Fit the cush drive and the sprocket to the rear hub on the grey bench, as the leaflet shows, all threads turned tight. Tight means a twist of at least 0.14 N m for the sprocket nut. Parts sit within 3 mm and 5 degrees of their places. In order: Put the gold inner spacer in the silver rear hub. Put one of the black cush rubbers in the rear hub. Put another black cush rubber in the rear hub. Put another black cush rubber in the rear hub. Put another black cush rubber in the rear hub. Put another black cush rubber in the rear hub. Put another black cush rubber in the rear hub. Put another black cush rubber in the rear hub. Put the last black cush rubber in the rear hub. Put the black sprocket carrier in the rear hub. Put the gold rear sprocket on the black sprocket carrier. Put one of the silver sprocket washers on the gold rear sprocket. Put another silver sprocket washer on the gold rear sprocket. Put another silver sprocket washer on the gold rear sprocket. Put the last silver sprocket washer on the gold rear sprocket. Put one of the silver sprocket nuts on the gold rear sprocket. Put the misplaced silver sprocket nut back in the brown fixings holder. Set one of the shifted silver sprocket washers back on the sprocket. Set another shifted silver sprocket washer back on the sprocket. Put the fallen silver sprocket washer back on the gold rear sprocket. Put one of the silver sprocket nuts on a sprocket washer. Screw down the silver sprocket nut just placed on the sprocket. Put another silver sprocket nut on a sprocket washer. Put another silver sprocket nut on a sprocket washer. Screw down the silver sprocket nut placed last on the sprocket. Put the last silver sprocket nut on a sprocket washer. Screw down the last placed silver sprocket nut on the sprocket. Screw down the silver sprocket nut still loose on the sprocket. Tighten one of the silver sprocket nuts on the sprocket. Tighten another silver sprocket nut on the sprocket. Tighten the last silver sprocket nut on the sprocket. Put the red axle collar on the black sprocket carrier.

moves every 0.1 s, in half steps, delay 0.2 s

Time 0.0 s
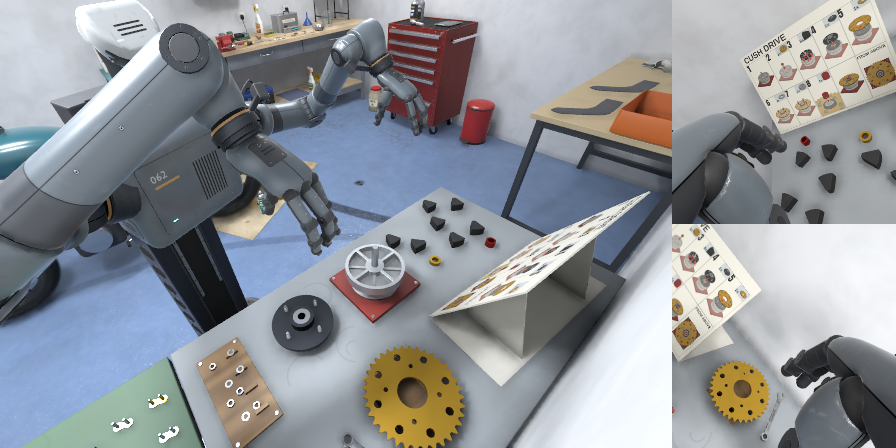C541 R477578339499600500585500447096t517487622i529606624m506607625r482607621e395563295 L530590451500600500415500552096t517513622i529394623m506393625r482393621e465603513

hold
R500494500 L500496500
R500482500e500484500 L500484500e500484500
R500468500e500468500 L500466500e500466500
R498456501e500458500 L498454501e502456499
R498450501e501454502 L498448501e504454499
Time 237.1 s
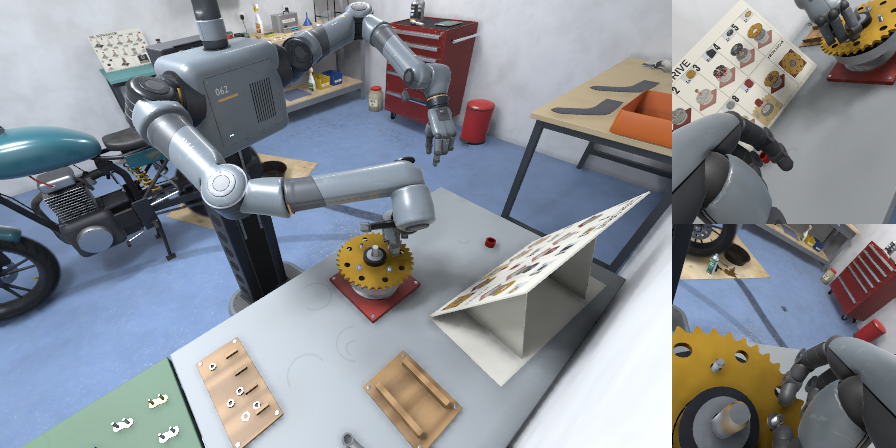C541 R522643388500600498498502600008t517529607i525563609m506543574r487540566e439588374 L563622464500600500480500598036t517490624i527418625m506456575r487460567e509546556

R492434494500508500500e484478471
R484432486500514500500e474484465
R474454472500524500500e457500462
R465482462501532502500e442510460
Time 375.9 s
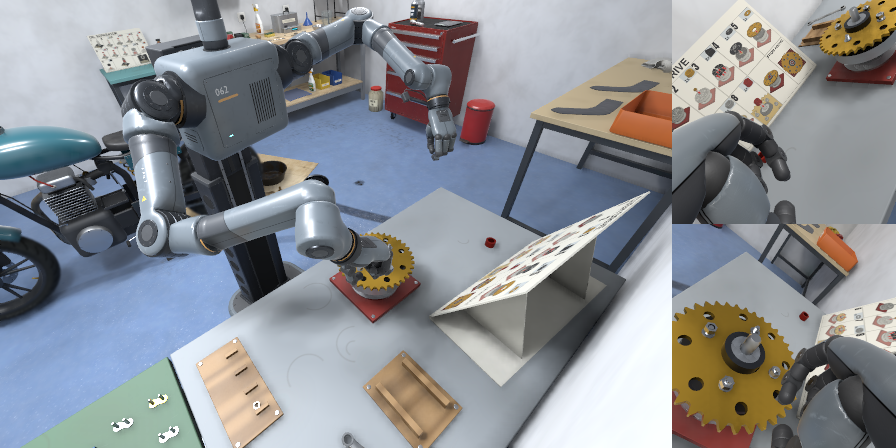C541 R500634352500600500583500556008t518529608i525564609m506544575r487540567e398606363 L563622464500600500480500598008t517471608i525437609m506456575r487460567e509550556

R424530431
R423534429
R424534431
R426534431
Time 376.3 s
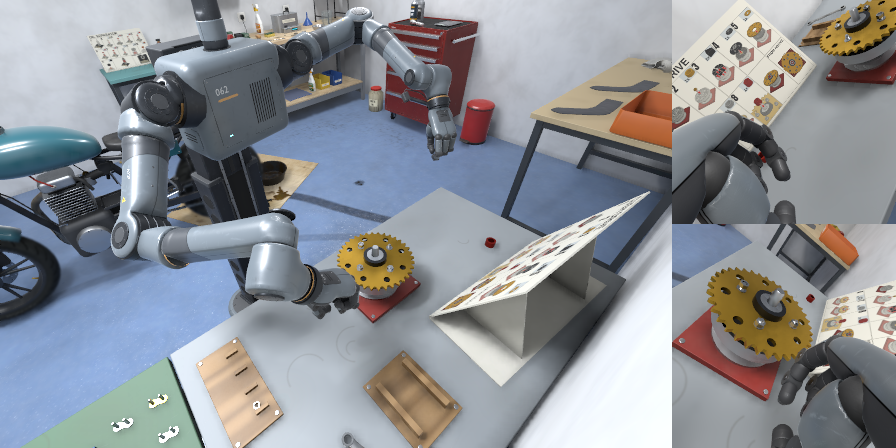C541 R483640337500600500583500556008t518529608i525564609m506544575r487540567e387606362 L563622464500600500480500598008t517471608i525437609m506456575r487460567e509550556

R426534433500502500500
R426534433
R424536433
R426536433
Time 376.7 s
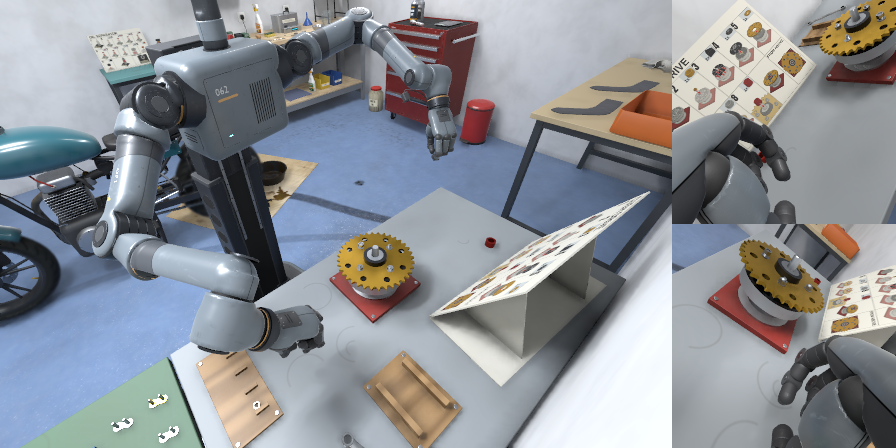C541 R469647324501600500583499555008t518529608i525564609m506544575r487540567e381605362 L563622464500600500480500598008t517471608i525437609m506456575r487460567e509550556

R434542439
R445548448
R465548468
R486542487
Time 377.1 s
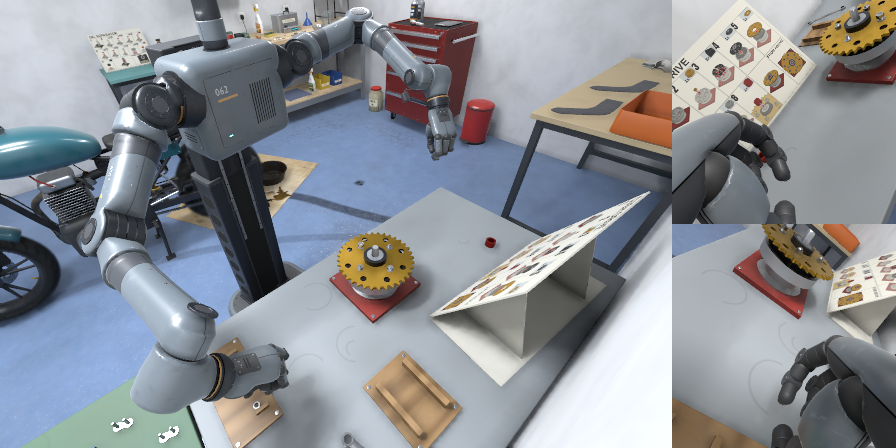C541 R451657308501600501584499555008t518529608i525564609m506544575r487540567e380602360 L563622464500600500480500598008t517471608i525437609m506456575r487460567e509550556

R497524497
hold
hold
hold
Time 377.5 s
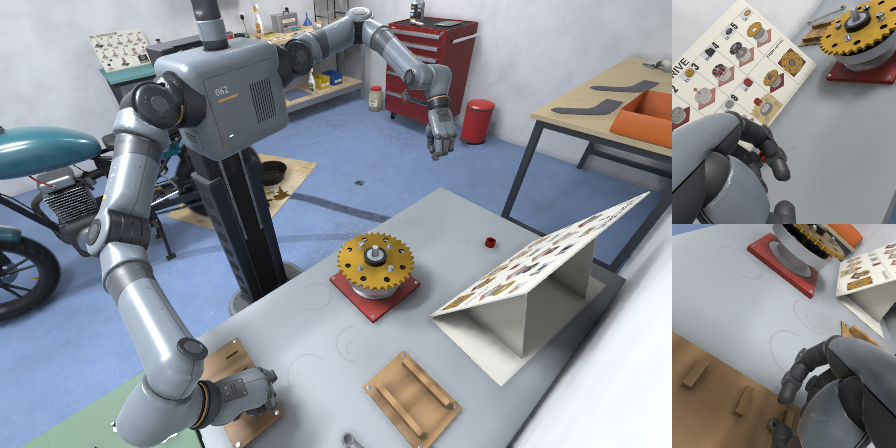C541 R448664305500600500584499555008t518529608i525564609m506544575r487540567e381603360 L563622464500600500480500598008t517471608i525437609m506456575r487460567e509550556

hold
hold
R502500499
hold
R502500499
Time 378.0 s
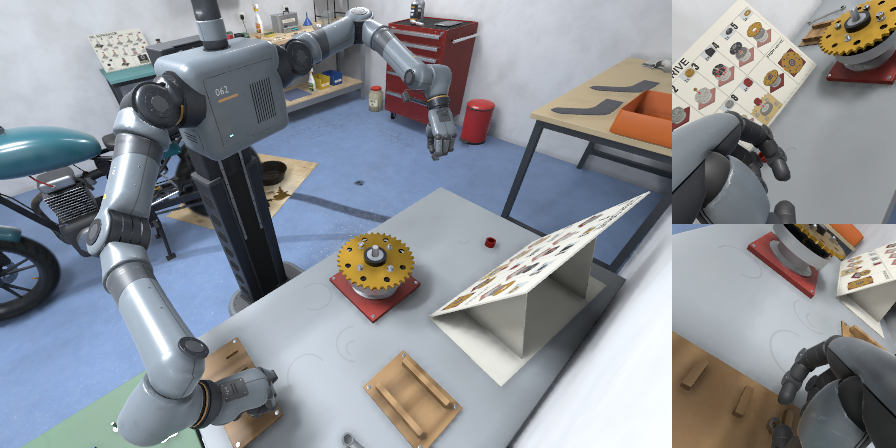C541 R448664305500600500584500555008t518529608i525564609m506544575r487540567e382603360 L563622464500600500480500598008t517471608i525437609m506456575r487460567e509550556

hold
hold
hold
R500508500
R500516500
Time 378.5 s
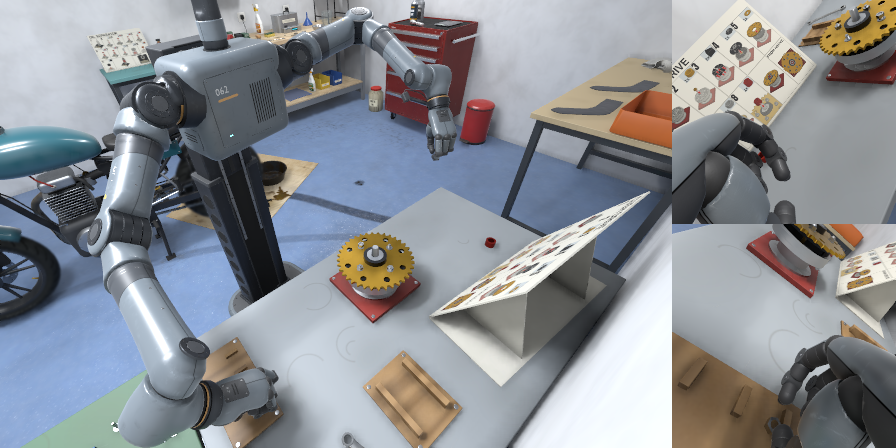C541 R449664305500600500584500555008t518529608i525564609m506544575r487540567e382603360 L563622464500600500480500598008t517471608i525437609m506456575r487460567e509550556

R500518500500498500500
R499514498
R499508498
hold
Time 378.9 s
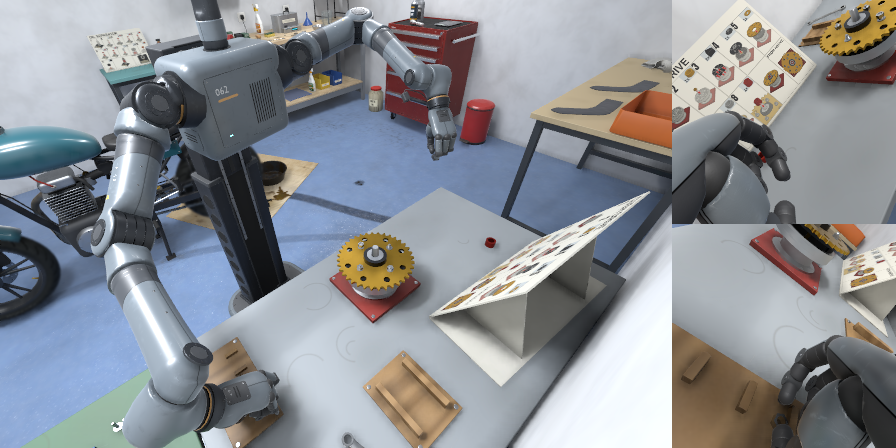C541 R449667305500600500583500556008t518529608i525564609m506544575r487540567e383603360 L563622464500600500480500598008t517471608i525437609m506456575r487460567e509550556

hold
Rt500501500i500497500
Rt500504500i500495500
hold
Ri500495500
